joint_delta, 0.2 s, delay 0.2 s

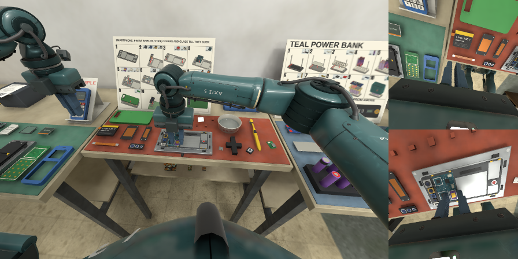R joints 90 -2 -89 76 -90 91 -102, 439 91 28, 0 0 -100, 0 -100 0, 20. L joints 104 69 -88 97 -83 105 -151, 437 387 131, -1 0 -100, 0 -100 0, 8. Torso joints 305. Base. Camera 112 7 386, 73 6 -68, 8 -100 0

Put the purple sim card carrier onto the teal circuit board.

R511500508499509511500500 L496489502515504495521517 B500500500
